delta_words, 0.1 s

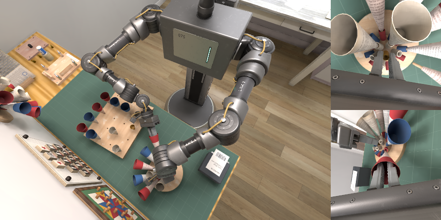R -114 805 189, 25 51 -83, -76 63 16, 10. L -63 843 26, -9 100 -4, -40 1 91, 14. Base. Camera 925, -6 91 40, 100 7 0

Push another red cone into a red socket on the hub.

R right 3 down 6 near 7 open 1 L down 1 tipaway 0 close 5 B500500500
